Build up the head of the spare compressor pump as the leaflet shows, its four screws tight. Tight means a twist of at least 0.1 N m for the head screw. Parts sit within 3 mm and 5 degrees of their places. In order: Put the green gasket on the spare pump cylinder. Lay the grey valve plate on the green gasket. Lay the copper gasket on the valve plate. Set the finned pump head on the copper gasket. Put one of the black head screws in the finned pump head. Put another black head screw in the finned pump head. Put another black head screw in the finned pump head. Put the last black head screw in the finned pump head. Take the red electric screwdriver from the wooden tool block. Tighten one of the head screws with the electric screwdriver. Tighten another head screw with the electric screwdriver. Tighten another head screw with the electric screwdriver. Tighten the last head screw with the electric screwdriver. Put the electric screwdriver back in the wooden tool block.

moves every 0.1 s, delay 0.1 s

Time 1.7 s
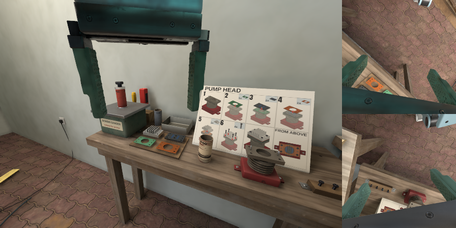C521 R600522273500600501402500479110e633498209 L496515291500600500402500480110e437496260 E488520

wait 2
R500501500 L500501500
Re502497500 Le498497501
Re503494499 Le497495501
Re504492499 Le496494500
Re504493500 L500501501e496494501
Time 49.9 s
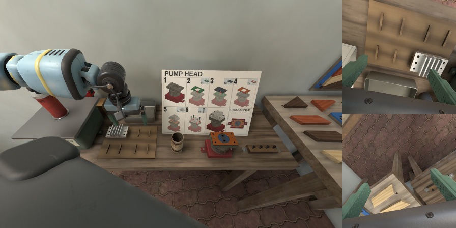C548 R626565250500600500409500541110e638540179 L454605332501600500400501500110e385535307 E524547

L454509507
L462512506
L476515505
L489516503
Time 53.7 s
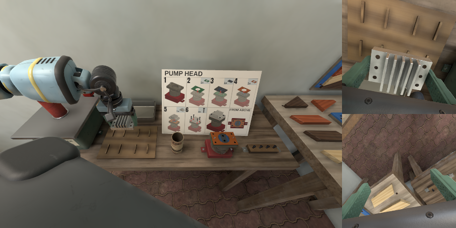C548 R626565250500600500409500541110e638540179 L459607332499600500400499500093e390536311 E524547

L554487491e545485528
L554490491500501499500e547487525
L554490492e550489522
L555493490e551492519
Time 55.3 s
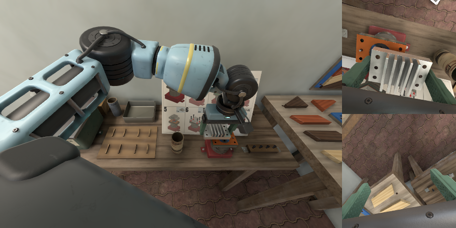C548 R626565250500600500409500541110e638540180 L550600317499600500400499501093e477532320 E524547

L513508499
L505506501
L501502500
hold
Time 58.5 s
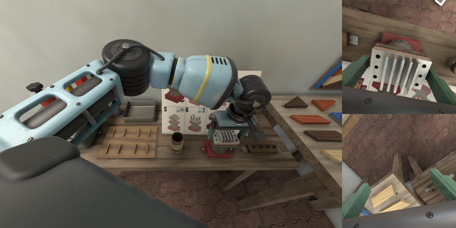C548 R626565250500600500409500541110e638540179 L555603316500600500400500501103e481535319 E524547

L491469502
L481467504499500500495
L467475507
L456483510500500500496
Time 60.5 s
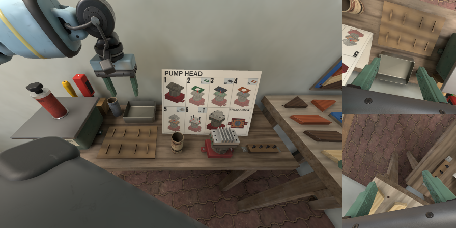C548 R613581277500600500433500574077e639542204 L456569341501600500400501499067e390528309 E524547

R480524541500519501500 L450495523
R479525541501518501492 L450496525
R480524541501518500500 L451498526
R480525541500518500491 L452499527
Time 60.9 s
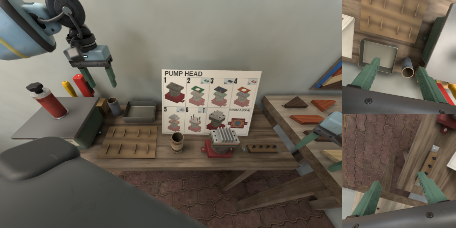C548 R605591292500600500452500588067e635546222 L437568350501600500400501499067e381533302 E524547

R480524541500518500500 L453499527
R480526540500518500494 L452499527
R482527537501519500500 L452498528e497500496
R486530530501518500500 L453498527e500498500
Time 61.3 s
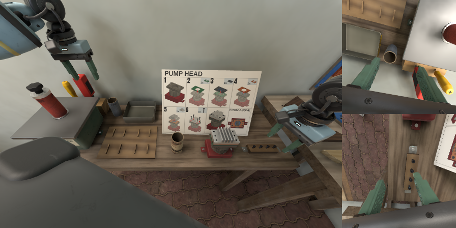C548 R597602309500600500478500598052e626551238 L417568362501600499400501499067e379534300 E524547

R491533520501516500500 L456498525e502498502
R495533511500514500500 L463499522e504497504
R498526505500511500500 L473499516
R499516502501506500497 L484499510
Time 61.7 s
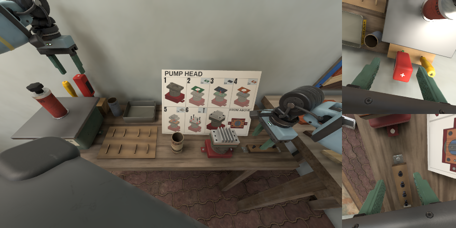C548 R594615315500600500499500600052e622557244 L401567371501600500400501499067e380534301 E524547

R500508500501503500497 L493500505
R501501500500501500497
L501500500
R500500500
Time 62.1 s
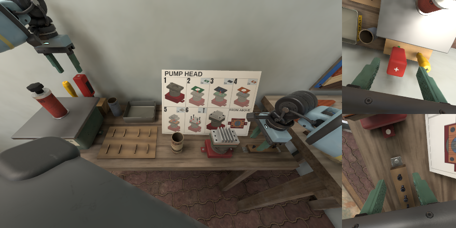C548 R594617316500600500502500600049e622558244 L399567372500600500400500499067e380533301 E524547

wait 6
L501500500
hold
hold
hold
R502505500500500500486
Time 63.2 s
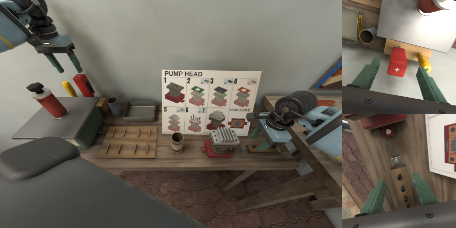C548 R594617316500600500502500600049e622558243 L399567372500600500400500499067e380533302 E524547

R504510500500500500475
R505514500
R504514500500500500493
R502512500
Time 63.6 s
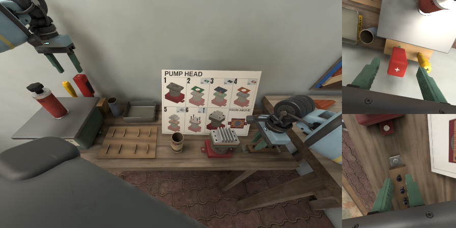C548 R596622315500600500502500600022e622560243 L399567372500600500400500499067e380533302 E524547

R501510500
hold
R500502500
hold
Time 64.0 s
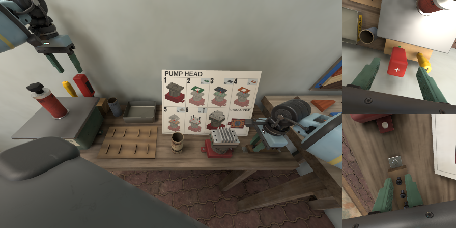C548 R596625315500600500502500600022e621561243 L399567372500600500400500499067e380533302 E524547

R500500500500500500478
hold
hold
hold
hold
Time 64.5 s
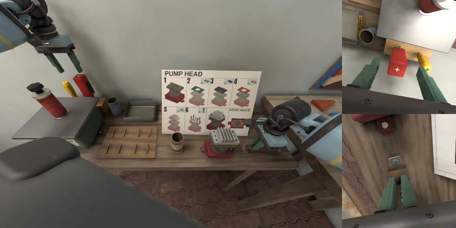C548 R596625315500600500502500600010e621561243 L399567372500600500400500499067e380533302 E524547

hold
R500492500
R499483500
R498473500
R496466500
R488462501e500480505
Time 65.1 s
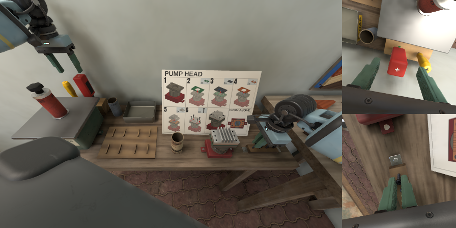C548 R595617315500600500502500600010e622557243 L399567372500600500400500499067e380533302 E524547

R479462503
R470465504
R465467505
R464470505
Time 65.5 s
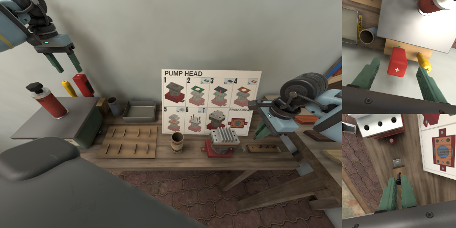C548 R585600317500600500502500600010e619549248 L399567372500600500400500499067e380533301 E524547

R464472505500499500500
R466480505
R469490505500500500500
R477498504
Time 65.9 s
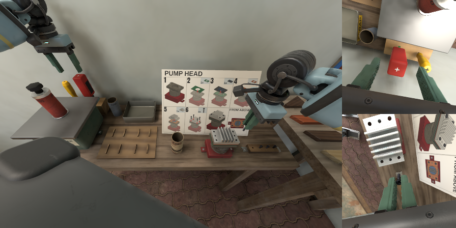C548 R570590319500600500501500600010e612545256 L399567372500600500400500499067e380533302 E524547

R487502503
R495503501
hold
hold
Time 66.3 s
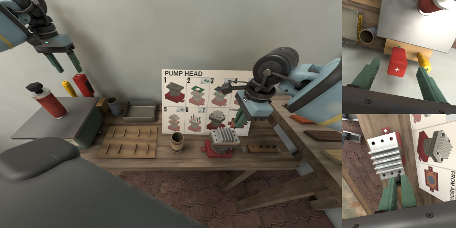C548 R565591320500600500501500600010e610545258 L399567372500600500400500499067e380533302 E524547

R500500500
hold
R501502500
R501504500
R502506501
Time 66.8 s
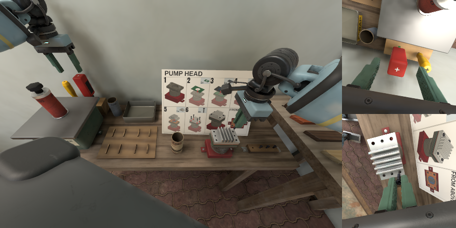C548 R566592320500600500501500600010e610546257 L399567372500600500400500499067e380533301 E524547

R502505501
R502505500
R501505500
R501506500
